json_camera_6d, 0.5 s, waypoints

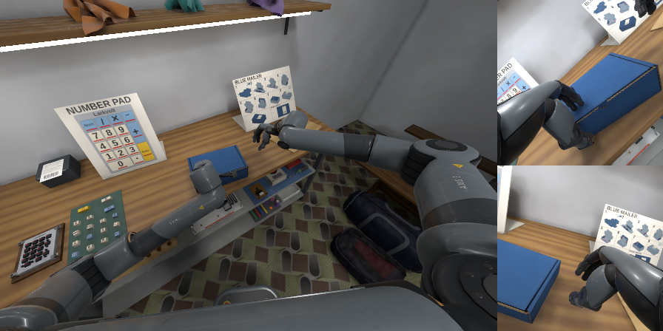R 45 -100 755, -36 65 67, -30 -76 57, 34, tips 17 22 124, 26 72 125, 6 72 125, -13 40 66. L -162 51 699, -6 54 84, 37 79 -48, 56, tips 17 -10 123, 27 -83 125, 6 -83 125, -13 -40 67. Base. Head -6 49. Camera 1517, 0 -65 -76
{"right": {"position": [0.045, -0.100, 0.755], "rotation": [-0.884, -0.005, -0.467, -0.298, -0.762, 0.574], "gripper": 0.034, "thumb": [0.017, 0.022, 0.124], "index": [0.026, 0.072, 0.125], "middle": [0.006, 0.072, 0.125], "ring": [-0.013, 0.040, 0.066]}, "left": {"position": [-0.162, 0.051, 0.699], "rotation": [0.925, -0.285, 0.251, 0.374, 0.792, -0.482], "gripper": 0.056, "thumb": [0.017, -0.010, 0.123], "index": [0.027, -0.083, 0.125], "middle": [0.006, -0.083, 0.125], "ring": [-0.013, -0.040, 0.067]}, "base": [0.000, 0.000, 0.000], "head": [-0.100, 0.862]}

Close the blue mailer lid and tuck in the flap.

{"right": {"position": [0.045, -0.100, 0.755], "rotation": [-0.882, 0.001, -0.472, -0.307, -0.760, 0.572], "gripper": 0.033, "thumb": [0.017, 0.022, 0.124], "index": [0.025, 0.072, 0.124], "middle": [0.006, 0.072, 0.125], "ring": [-0.013, 0.041, 0.066]}, "left": {"position": [-0.162, 0.060, 0.708], "rotation": [0.925, -0.286, 0.251, 0.376, 0.792, -0.482], "gripper": 0.056, "thumb": [0.017, -0.010, 0.123], "index": [0.027, -0.083, 0.125], "middle": [0.006, -0.083, 0.124], "ring": [-0.013, -0.040, 0.068]}, "base": [0.000, 0.000, 0.000], "head": [-0.102, 0.862]}
